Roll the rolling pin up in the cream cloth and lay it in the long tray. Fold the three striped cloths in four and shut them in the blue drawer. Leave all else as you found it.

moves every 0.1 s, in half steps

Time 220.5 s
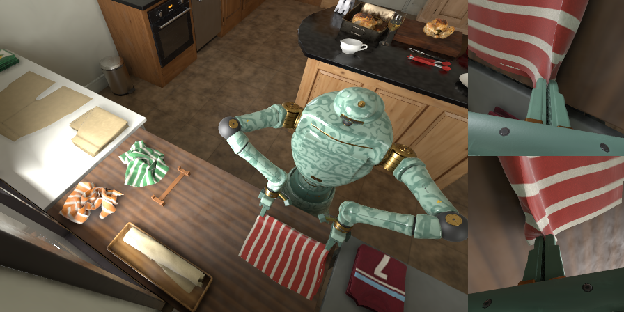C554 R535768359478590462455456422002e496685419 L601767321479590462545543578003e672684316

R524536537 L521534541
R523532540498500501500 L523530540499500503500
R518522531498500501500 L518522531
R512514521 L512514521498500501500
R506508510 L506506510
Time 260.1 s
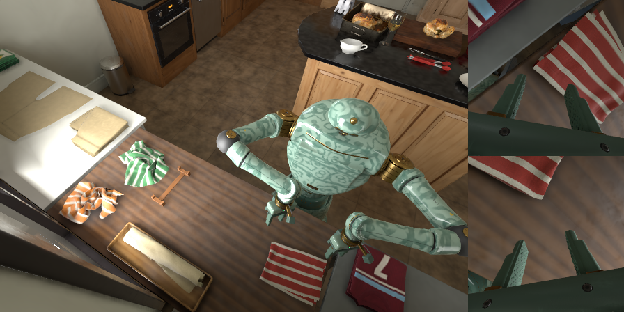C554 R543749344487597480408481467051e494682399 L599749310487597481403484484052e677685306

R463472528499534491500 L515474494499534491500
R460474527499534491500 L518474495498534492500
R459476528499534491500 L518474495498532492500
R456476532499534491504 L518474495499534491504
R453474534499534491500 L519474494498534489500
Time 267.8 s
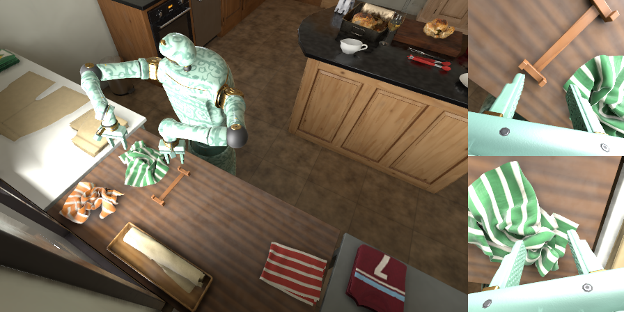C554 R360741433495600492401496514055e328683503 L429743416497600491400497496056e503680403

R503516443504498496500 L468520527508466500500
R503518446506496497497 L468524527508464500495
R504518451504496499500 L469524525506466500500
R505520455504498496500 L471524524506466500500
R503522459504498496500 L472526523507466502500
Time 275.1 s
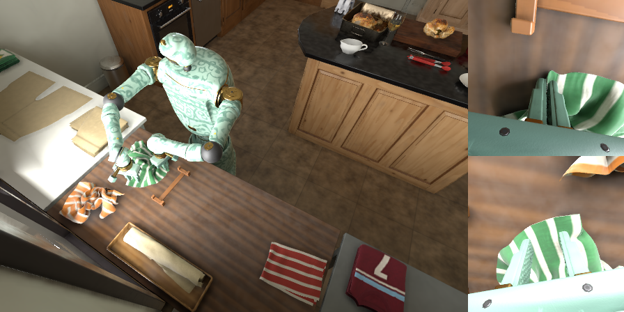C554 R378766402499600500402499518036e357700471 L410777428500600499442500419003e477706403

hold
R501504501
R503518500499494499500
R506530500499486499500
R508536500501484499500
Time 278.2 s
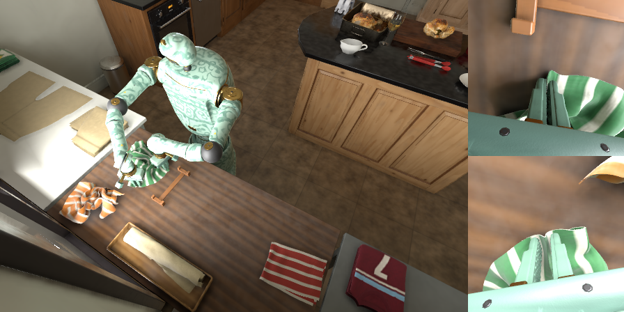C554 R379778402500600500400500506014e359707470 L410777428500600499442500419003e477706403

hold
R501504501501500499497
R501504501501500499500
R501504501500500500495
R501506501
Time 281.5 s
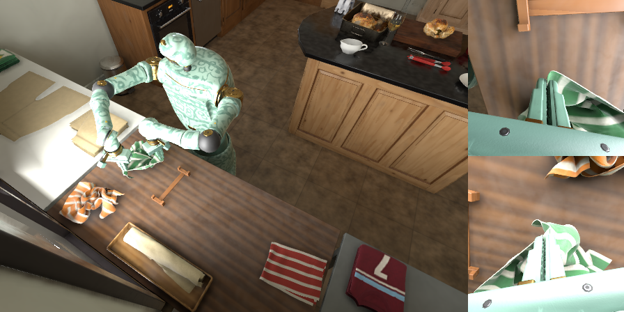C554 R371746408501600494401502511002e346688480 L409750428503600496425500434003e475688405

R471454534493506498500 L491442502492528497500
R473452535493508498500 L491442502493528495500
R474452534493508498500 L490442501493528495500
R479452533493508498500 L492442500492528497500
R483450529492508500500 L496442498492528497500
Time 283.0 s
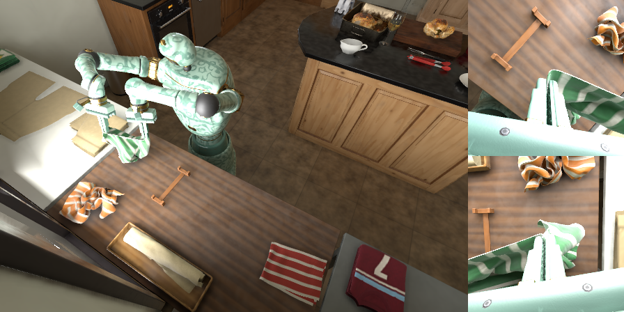C554 R359704431493594465406506534002e329669512 L402705423496595468400498505003e475654420

R502432517488510505500 L492432485484524501500
R501426516485510508500 L492426485483524502500
R501422516485510511500 L491422487483522505500
R502418514484510512500 L491418487481520506500
R504418513484508512500 L492418485481520506500
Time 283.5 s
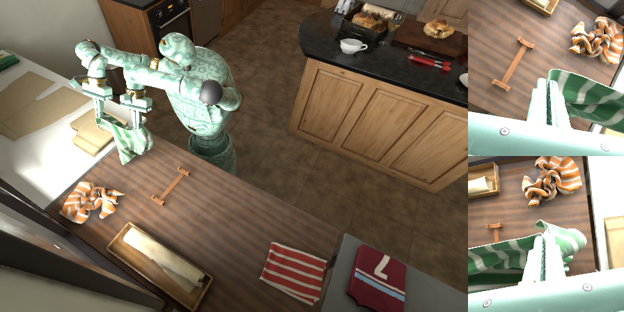C554 R359685434483588455409504542002e332660517 L400685420485589456404497527003e479645427

R502418511484508512500 L491418484481520506500
R501416510485508511500 L491416484481520506500
R502416509485510511500 L492416485483518505500
R502416509487508512500 L492418485483518505500
R502420509487508512500 L491420487483518505500
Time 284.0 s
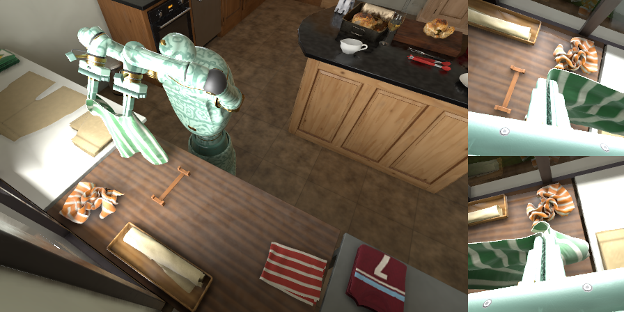C554 R359662437471578445412501548002e338650521 L397663415472580446410499544003e482639434

R501438507488506508500 L493436490487514504500
R503458506493504504500 L496458493491508502500
R501480501497502503500 L497480497496504501500
R500492500
hold
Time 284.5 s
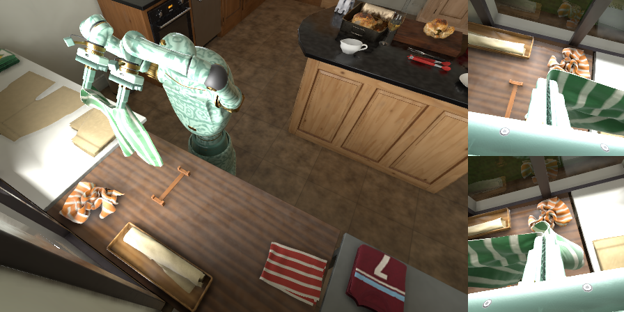C554 R359653438465574442414500551002e342645523 L396653414467575443414500551003e483637436

hold
hold
E500495
E502477
E503450
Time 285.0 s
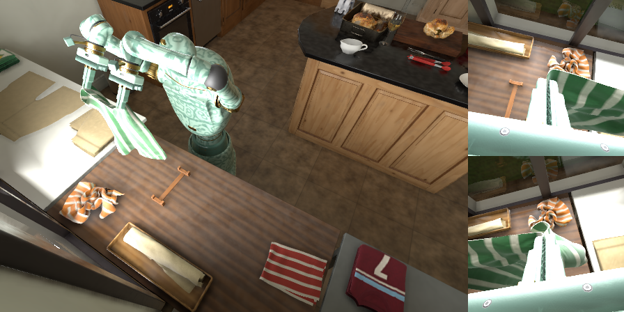C554 R359653438465574442414500551002e342645523 L396653414467575443414500551003e483637436

E505429
E505425
E504444
hold
hold
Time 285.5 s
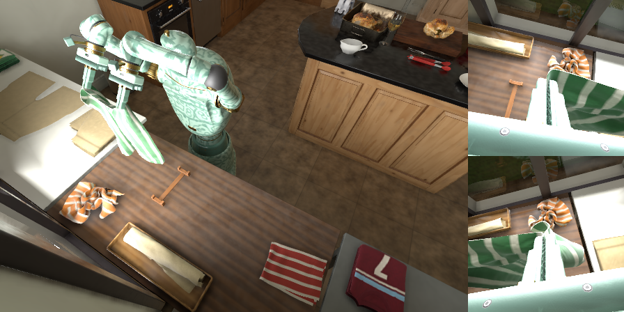C554 R359653438465574442414500551002e342645523 L396653414467575443414500550003e483637436

hold
hold
hold
hold
hold
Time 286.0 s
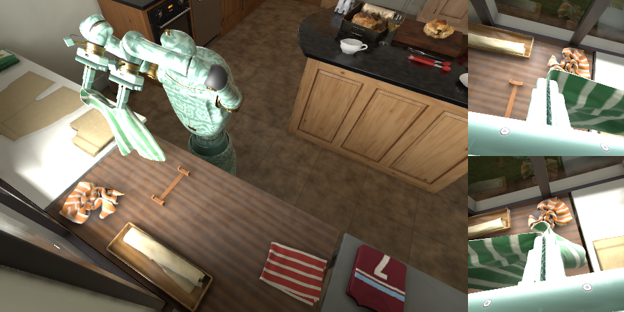C554 R359653438465574442414500551002e342645523 L396653414467575443414500550003e483637436

hold
hold
R501498502
R503488503e503492503 L503488503e503492503
R504472505498500501500e505476506 L504472505498500501500e505476509
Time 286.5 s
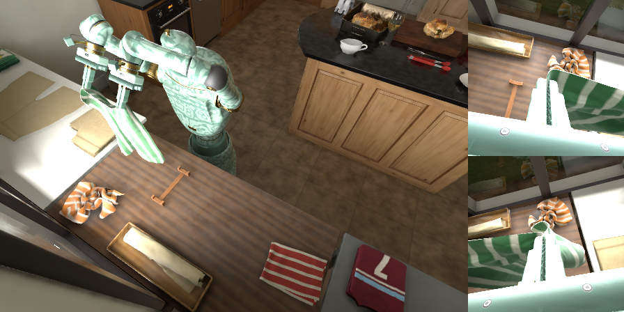C554 R359652438465574442414500551002e342645523 L396653414467575443414500550003e483636436

R504456507e508462509 L505456506e505462515
R504446507e513454509 L504446507e500456518
R501448502e514454507 L501448504e497458518
R499458498e510458505 L499456498e500460513
R499460498e508458503 L500458497e501460510
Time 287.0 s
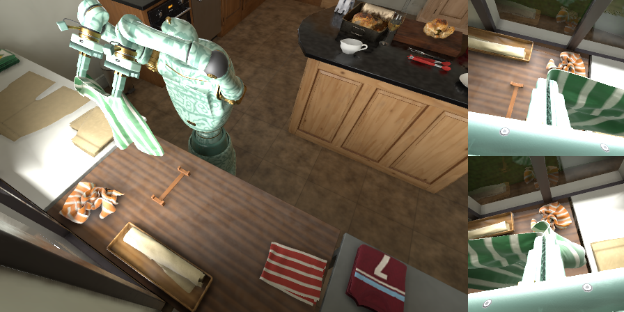C554 R360640439465573441414500551002e345633525 L397641415467575443414500550003e483625441

R500460500e508460503 L500460497e499460508
R499466498e505462503 L499466498e500464506
R497480497e501472502 L497482497e501472502
R499494496 L497494497
L500502497
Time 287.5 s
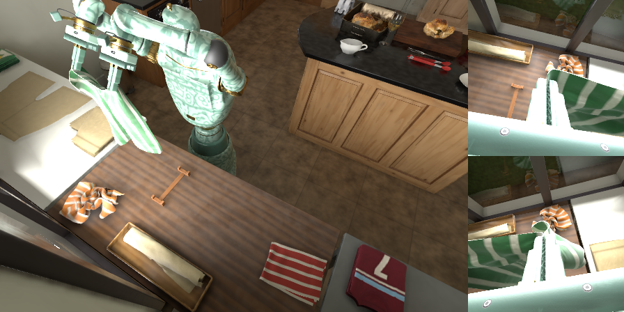C554 R359633438465573441414500551002e346625526 L396633414467575443414500550003e483617442

R500500500
hold
L501496504
L500498503502500499500
B500502500
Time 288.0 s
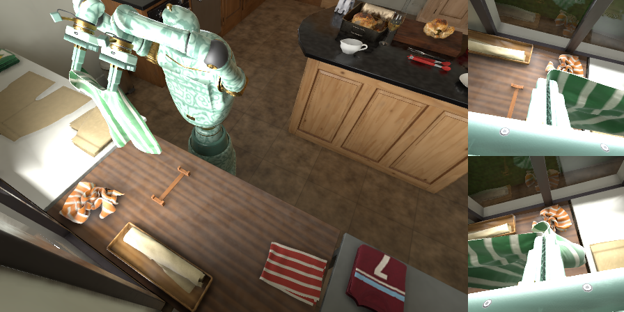C554 R359633438465573441414500551002e346626526 L396633414467575443414500550003e483618442

R500498500502502499500 B500506500
B500513500
R506498500500500500500 B499519500
R507498499 B499525500
B499531500
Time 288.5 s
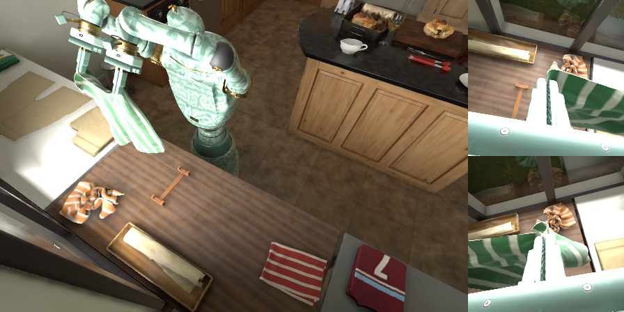C554 R366633434465573442414500551002e353626522 L403633410467575443414500550003e489618438

B499537500
L504498499 B499543500
B499547500
B499551500
B498554500
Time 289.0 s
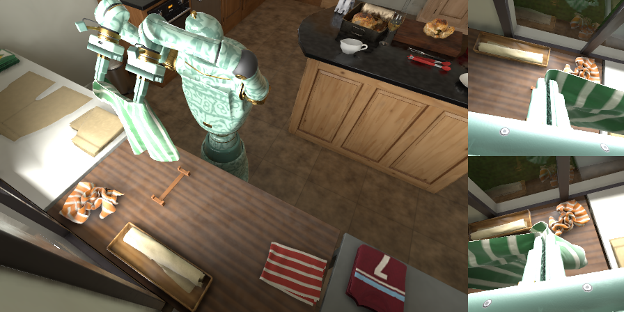C554 R386633422465573442414500551002e373626510 L424633398467575443414500550003e510618427

B498557500
B498560500
B499561500
B499562500
B498563501
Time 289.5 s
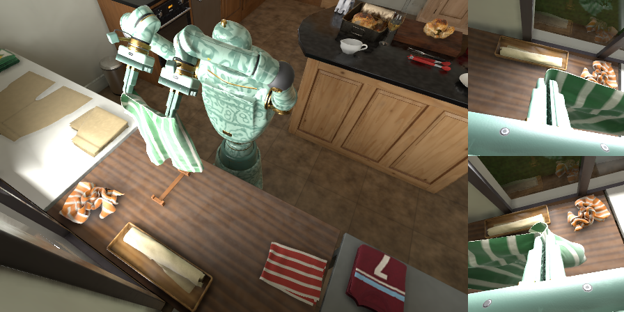C554 R412633408465573442414500551002e401626495 L449633384467575443414500550003e538618412

B498564500
L506498500 B498561500
B499560500
B499558500
B499554500
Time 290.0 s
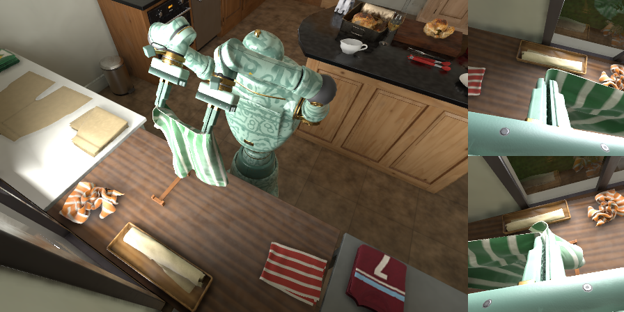C554 R443633391465573442414500551002e430626479 L481633367467575443414500550003e567618396

B498551501
B498547500
B499542500
B499537500
B499532500
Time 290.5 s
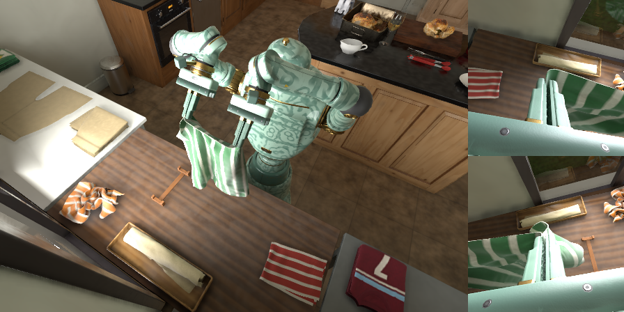C554 R465633379465573442414500551002e452626467 L502633355467575443413500550003e588618384

B499526500
B500520500
B500513500
B500506500
hold
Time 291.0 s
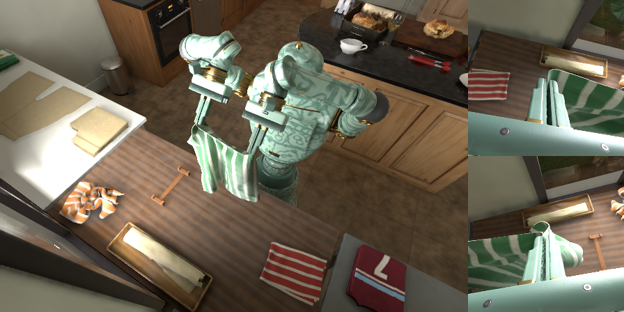C554 R473633374465574442414500551002e460626462 L510633350467575443414500550003e596618379

hold
hold
hold
hold
hold
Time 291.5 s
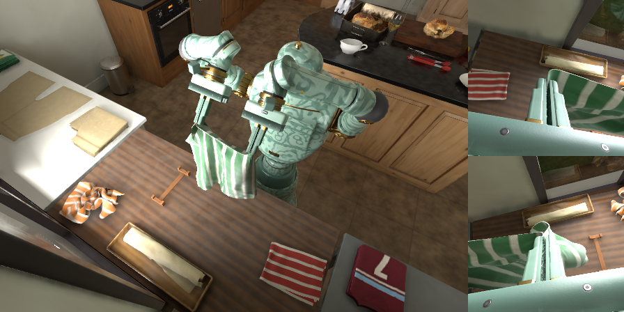C554 R473633374466573442414500551002e460626462 L510633350467575443413500550003e596618379

hold
hold
E500503
E499515
E498528
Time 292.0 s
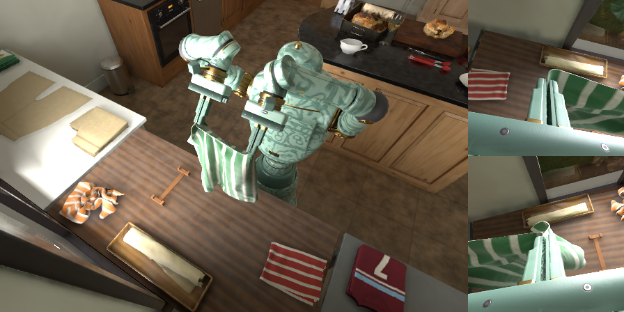C554 R473633374466573442414500551002e460626462 L510633350467575443413500550003e596618379

E498531
hold
hold
hold
hold
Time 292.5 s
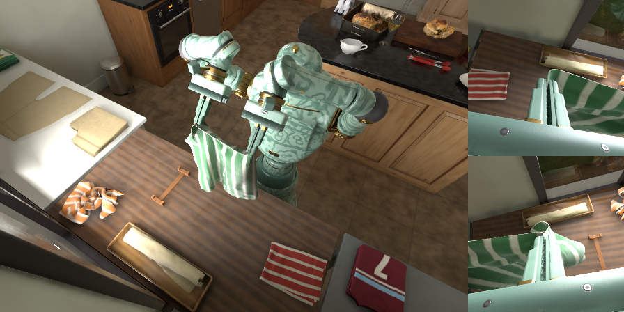C554 R473633375466573442414500551002e460626462 L510633351467575443413500550003e596618379

hold
hold
hold
hold
hold
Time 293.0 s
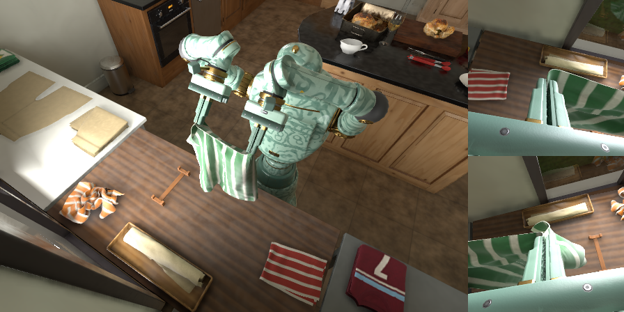C554 R473633375466573442414500551002e460626462 L510633351467575443413500550003e596618379

hold
hold
R502514499499500496500 L501506502
R502532499496500490500 L500516503
R500550497495500486500 L498524501
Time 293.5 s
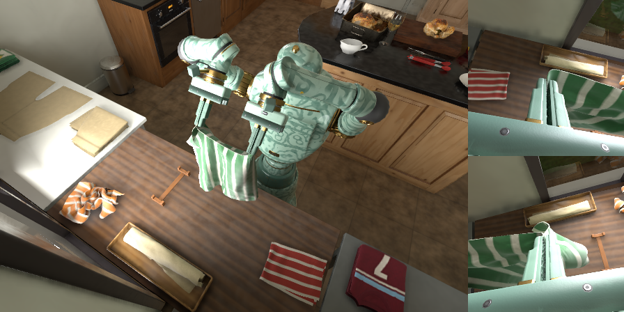C554 R473635374467574441414502551002e457628462 L510634351467575443413500550003e597618379

R502558496495500483500 L498528501498502501500
R503562495496498480500 L500530503
R503562495496498480500 L500530503
R502562496494500481500 L500530503
R502562496493500480500 L500528503500502500500
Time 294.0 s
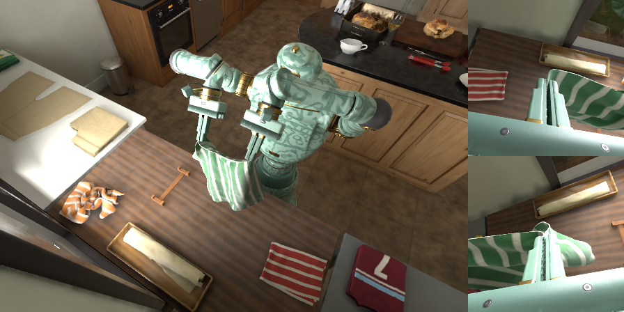C554 R473653373481575437416521550002e447640463 L510643351466575443414500551003e598620375

R505562496493498480500 L500528503
R507562496494498478500 L500528503
R509560495493498477500 L498528501
R510562494492496475500 L498528501
R512560492492496475500 L500526503
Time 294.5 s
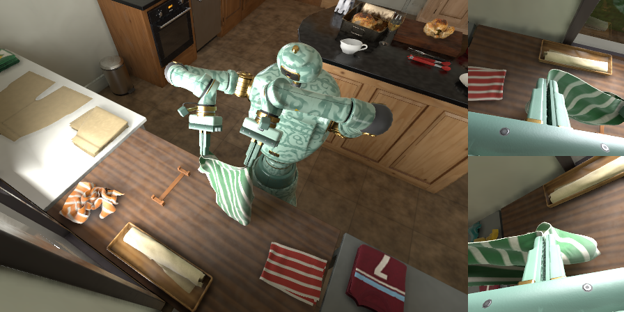C554 R475670371498573432421541546002e439655465 L509651351466575443414500551003e599623372

R515558490493496477500 L500526503498500501500
R519560489493496477500 L500526503
R521560487492496475500 L500526503
R522558489492496475500 L498524501
R522556489490496477500 L498524501
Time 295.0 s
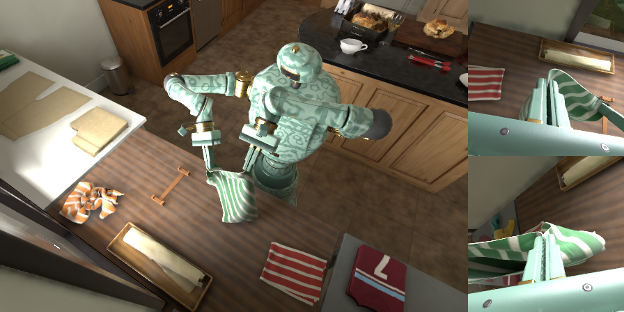C554 R480686368516567427431560541002e435670467 L509658351466574443414500551003e599625369

R525554486490496477500e494546508 L500524503
R525552486492496478500 L500522503
R519540491495498483500 L500516503
R513528494495498488518 L498510501
R509512498498498494500 L500504503
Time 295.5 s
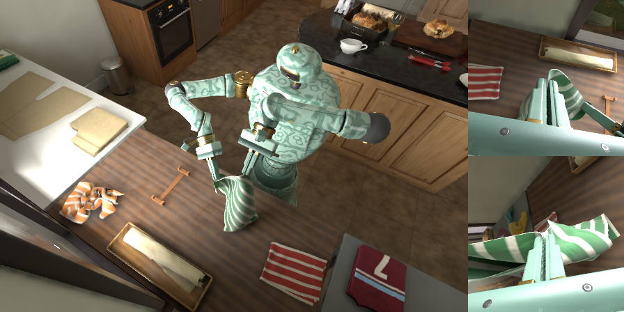C554 R485698365529558424442574535008e434681468 L508663352466574443414500551003e599627368

L501502502
hold
R500500500500500500525
hold
hold
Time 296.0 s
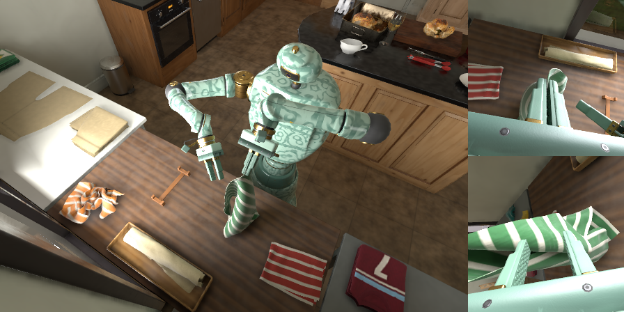C554 R486698365530558424443574534045e434681468 L508664352466574443414500551003e598627367

R501498502
hold
hold
hold
R486494512495494504505
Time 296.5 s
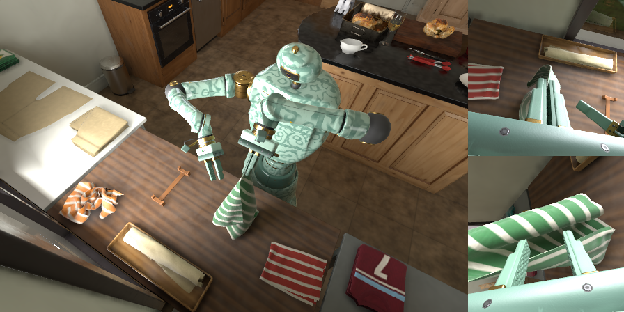C554 R486698365530558424443574534045e434681468 L508664352466574443414500551003e598627367

R470490524492486509513 L500498503499502498500
R457488533489480515500
R449488536486476517508
R451490535483472517500
R457494530483472517505
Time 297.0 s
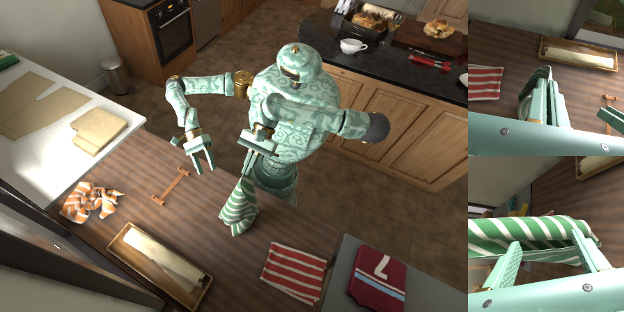C554 R475695373537554424429569514066e433683482 L508664352466574442414501552003e598627368

R466496525483474517500
R473498518482476519500 L500498500
R478502514476478518500
R479508513475480517505
R481512514475482517500
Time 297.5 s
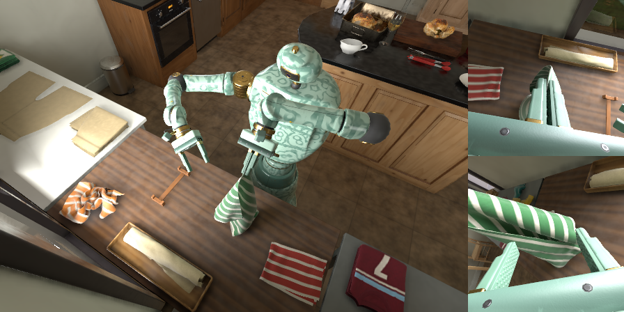C554 R468696377545546423419558488076e433686490 L508664352466574442414501552003e598627368

R482516513473482518503
R484520512473480518500
R485526510475480517500
R487532509475480517500
R488534508475480517505
